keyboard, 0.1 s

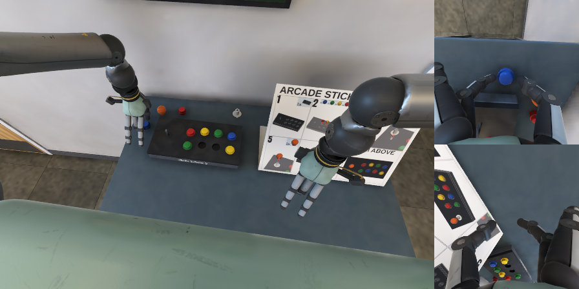R 240 551 204, -1 100 0, -48 0 -88, 37, tips 0 -28 145, 23 98 133, 0 26 146, -23 98 133. L -278 647 471, 0 100 -1, 15 1 99, 36, tips 0 28 145, 23 -102 130, 0 -26 146, -23 -102 129. Base. Head 8 60. Camera 1475, 0 87 50, 100 0 0

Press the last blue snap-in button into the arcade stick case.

-
